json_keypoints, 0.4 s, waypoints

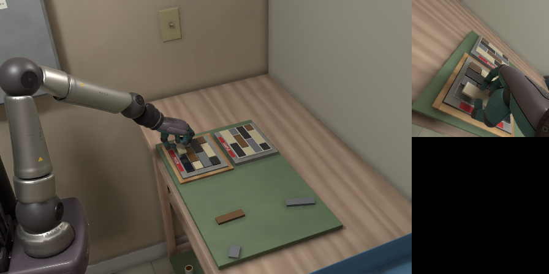R 469 266 52, 9 1 -100, 99 11 9, 11, tips 18 29 107, 18 64 108, 7 45 63, -10 42 56, -22 42 51. Base. Camera 344 -1052 969, 13 82 -56, 98 -20 -7
{"arm": {"points": [458.4, 264.6, 171.2, 453.7, 264.0, 50.3, 484.3, 267.3, 53.1], "thumb": [17.5, 28.6, 106.8], "index": [17.6, 64.1, 108.0], "middle": [6.6, 44.9, 62.6], "ring": [-10.4, 42.0, 56.4], "little": [-22.1, 42.3, 51.2]}, "base": [0.0, 0.0, 0.000]}

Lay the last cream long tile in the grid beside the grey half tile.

{"arm": {"points": [454.5, 270.1, 164.1, 455.4, 270.6, 43.7, 475.1, 273.7, 45.5], "thumb": [17.7, 35.5, 103.7], "index": [18.8, 57.0, 104.9], "middle": [6.6, 45.0, 62.6], "ring": [-10.6, 42.2, 56.3], "little": [-21.5, 41.4, 51.6]}, "base": [-0.1, 0.1, 0.000]}
